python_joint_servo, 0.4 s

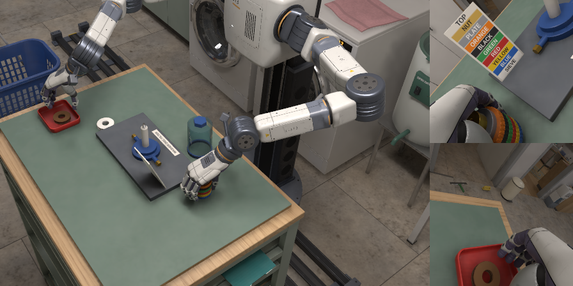R joints 92 11 -96 56 -123 85 -91, 739 -121 989, 0 0 -100, 75 -66 0, 60, tips 15 9 125, 21 84 125, 4 85 125, -12 84 122, -28 87 109. L joints 110 74 -122 103 85 -40 12, 558 370 947, 0 0 -100, -94 34 0, 46, tips 15 -15 124, 20 -76 126, 4 -77 125, -13 -71 122, -28 -73 109. Torso joints 689. Base. Camera 1100 1122 2024, -44 -57 -70, -81 59 3
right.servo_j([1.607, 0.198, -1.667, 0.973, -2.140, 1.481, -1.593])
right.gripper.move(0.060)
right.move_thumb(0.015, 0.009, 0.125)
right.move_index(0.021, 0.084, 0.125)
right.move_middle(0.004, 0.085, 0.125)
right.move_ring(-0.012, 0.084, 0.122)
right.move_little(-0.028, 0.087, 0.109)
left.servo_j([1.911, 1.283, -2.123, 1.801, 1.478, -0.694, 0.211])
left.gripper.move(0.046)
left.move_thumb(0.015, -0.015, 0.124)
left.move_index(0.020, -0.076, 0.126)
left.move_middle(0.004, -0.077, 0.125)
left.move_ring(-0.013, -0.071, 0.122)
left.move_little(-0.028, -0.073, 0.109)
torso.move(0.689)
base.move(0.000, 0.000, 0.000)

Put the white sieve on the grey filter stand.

right.servo_j([1.636, 0.334, -1.655, 1.400, -2.129, 1.360, -1.765])
right.move_ring(-0.012, 0.085, 0.122)
left.servo_j([1.912, 1.284, -2.122, 1.801, 1.479, -0.695, 0.211])
left.gripper.move(0.031)
left.move_thumb(0.016, -0.031, 0.121)
left.move_index(0.020, -0.066, 0.124)
left.move_middle(0.004, -0.071, 0.124)
